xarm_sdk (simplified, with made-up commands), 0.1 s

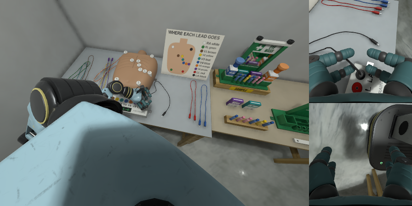R -52 -290 510, -5 0 -100, -5 100 0, 112, tips 19 -66 131, 19 66 131, -19 66 131, -19 -66 131. L 325 265 873, 52 -56 -64, -73 -68 0, 20, tips 19 18 109, 19 -18 109, -19 -18 109, -19 18 109. Base. Head 40 62. Camera 98 43 1439, 36 30 -88, 64 -77 0
right.set_servo_cartesian([-52.3, -290.1, 510.2, 179.9, -2.7, -176.8])
right.set_gripper_position(850)
right.move_thumb(18.6, -66.0, 131.1)
right.move_index(18.6, 65.9, 131.1)
right.move_middle(-18.6, 65.8, 131.2)
right.move_ring(-18.6, -65.9, 131.1)
left.set_servo_cartesian([325.5, 264.5, 873.0, 179.9, -50.0, -47.1])
left.set_gripper_position(153)
left.move_thumb(18.6, 18.2, 109.1)
left.move_index(18.6, -18.0, 109.2)
left.move_middle(-18.6, -17.7, 108.9)
left.move_ring(-18.6, 17.7, 109.0)
base.move(0.0, 0.0, 0.0)
head.move(40.1, 62.0)

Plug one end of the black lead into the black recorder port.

right.set_servo_cartesian([-52.4, -290.4, 510.0, 179.9, -2.7, -176.8])
right.move_thumb(18.6, -65.8, 131.2)
right.move_index(18.6, 65.7, 131.2)
right.move_middle(-18.6, 65.7, 131.2)
right.move_ring(-18.6, -65.7, 131.2)
left.set_servo_cartesian([352.6, 247.0, 874.8, 179.6, -31.0, -50.9])
left.set_gripper_position(155)
left.move_middle(-18.6, -17.6, 109.0)
left.move_ring(-18.6, 17.6, 109.1)
base.move(-0.1, 0.0, 0.0)
